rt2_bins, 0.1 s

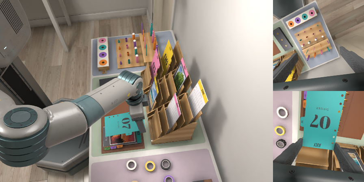R 654 -142 119, 12 3 -99, -30 96 0, 94. L 503 420 421, 0 0 -100, 0 100 0, 128. Camera 745 -536 909, -14 55 -82, 98 18 -5

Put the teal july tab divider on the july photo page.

0 126 125 118 126 133 127 73 128 128 128 128 128 128 0
